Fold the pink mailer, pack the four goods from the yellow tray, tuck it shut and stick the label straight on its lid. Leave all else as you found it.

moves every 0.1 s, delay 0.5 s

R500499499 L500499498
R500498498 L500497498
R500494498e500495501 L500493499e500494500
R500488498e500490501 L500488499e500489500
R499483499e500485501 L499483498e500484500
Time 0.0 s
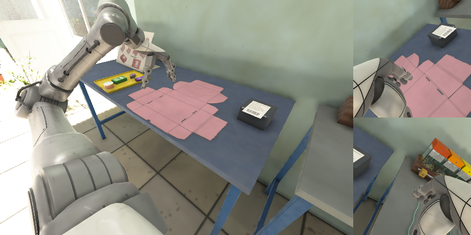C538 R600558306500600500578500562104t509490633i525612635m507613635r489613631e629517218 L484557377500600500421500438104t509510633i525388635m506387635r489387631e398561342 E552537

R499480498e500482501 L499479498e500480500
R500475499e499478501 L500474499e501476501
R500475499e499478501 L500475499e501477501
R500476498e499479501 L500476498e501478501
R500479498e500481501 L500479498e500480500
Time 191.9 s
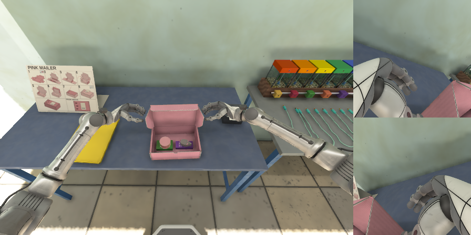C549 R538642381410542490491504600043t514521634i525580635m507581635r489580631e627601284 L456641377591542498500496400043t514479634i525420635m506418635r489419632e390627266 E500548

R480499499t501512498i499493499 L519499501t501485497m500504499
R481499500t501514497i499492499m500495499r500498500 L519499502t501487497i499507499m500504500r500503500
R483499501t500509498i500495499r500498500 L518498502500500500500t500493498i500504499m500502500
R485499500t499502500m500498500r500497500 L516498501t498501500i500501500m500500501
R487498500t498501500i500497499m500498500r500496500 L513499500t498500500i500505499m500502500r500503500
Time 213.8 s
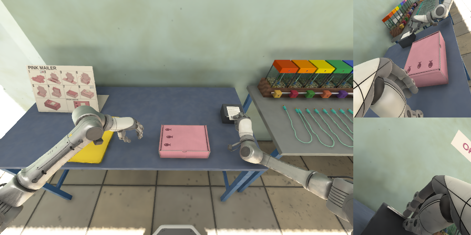C549 R587663391506553585503415553002t517541635i525558636m506559636r489557631e623615272 L450647347508600504414509450032t515474634i525426635m507426635r489425631e376617263 E500548

Rt500510497
Rt500510497
Rt500510497
Rt500509497i499495498
R500498498t500507497i499496498m500497499
R500495498t500506498i499496499
R499491498t500505498i499497499m500498500
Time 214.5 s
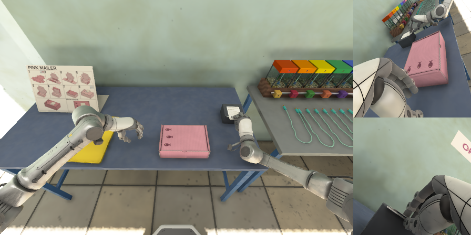C549 R587663391506552585503415552000t517543634i525558635m506558635r489555632e623615272 L450647347508600504414509450032t515474634i525426635m507426635r489425631e376617263 E500548

R499487498t499505499m500499500
R499483497t499505499i500498499
R500479496t499504499
R500475494t499503498
R500472491501500500500t499503499
R499472482503500500500t499503499
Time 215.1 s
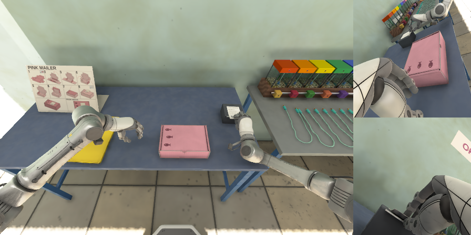C549 R587660391506553585503415553000t517543634i524557635m506557635r489554631e624614271 L450647347508600504414509450032t515474634i525426635m507426635r489425631e376617263 E500548

R498473472506500500500t499503499e514491484
R497477462509500500500t499503499m500498499
R497480457511500499500t499503499
R498486464510500499500t499503499
R498490476507499500500t499503499
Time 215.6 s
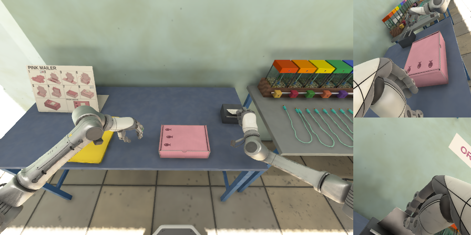C549 R587648388506552585503415552000t517543634i525557635m506558635r489553631e629610268 L450647347508600504414509450032t515474634i525426635m507426635r489425631e376617263 E500548

R499495488504499500500t499503499
Rt499503499
Rt499503499
Rt499503499
R498499498t499503499
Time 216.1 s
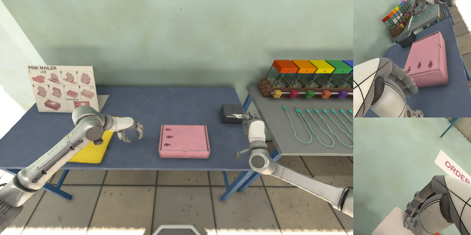C549 R586638371506539592502408539000t517543634i525557635m507557635r489553631e636608257 L450647347508600504414509450032t515474634i525426635m507426635r489425631e376617263 E500548

R491499497t498503499
R481499495501500500500t498503499i500499500
R467499492502500500500t498503499 L501499501
R454500489503499500500t498503499e479523507 L503499504500502500500
R447500488503499500500t498503499e475526509 L509497511500507500500
